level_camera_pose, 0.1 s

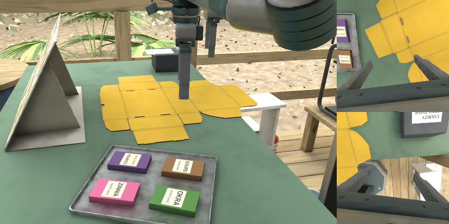R 171 334 1322, 0 100 0, 1 0 100, 128. L 43 306 832, 0 100 0, 1 0 100, 128. Base. Camera 434, 1 42 91, 100 -1 0
R543584580500600500501500600128 L511577458500600500501500600128 B500500500

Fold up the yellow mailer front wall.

B501518452
